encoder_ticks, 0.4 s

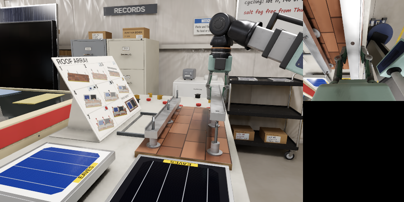R joints -84 112 34 35 1 -111 -115, 95 494 1016, -1 2 -100, 33 -94 -3, 36. Torso joints 557. Base. Camera -613 271 1157, 80 56 -22, 57 -82 0
1088,3320,34,35,2058,790,744,36,557,0,0,2048

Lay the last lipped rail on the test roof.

1087,3313,32,33,2056,798,744,26,557,0,0,2048
